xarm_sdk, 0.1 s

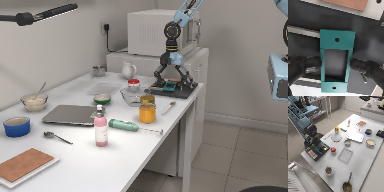R 614 -247 35, 0 0 -100, -100 -10 0, 48, tips 0 -37 159, 30 111 167, 0 35 162, -30 108 169. Camera 264 1147 492, 32 -89 -34, -94 -34 0
arm.set_servo_cartesian([613.6, -247.0, 35.1, 179.9, 0.0, -84.5])
arm.set_gripper_position(268)
arm.move_thumb(0.0, -36.7, 159.1)
arm.move_index(30.3, 111.1, 167.2)
arm.move_middle(0.0, 34.6, 162.0)
arm.move_ring(-30.3, 107.7, 169.3)

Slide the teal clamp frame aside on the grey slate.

arm.set_servo_cartesian([626.3, -246.5, 35.0, 179.9, 0.0, -83.8])
arm.set_gripper_position(184)
arm.move_thumb(0.0, -34.5, 158.7)
arm.move_index(30.3, 105.8, 170.1)
arm.move_middle(0.0, 31.0, 161.5)
arm.move_ring(-30.3, 106.3, 170.1)
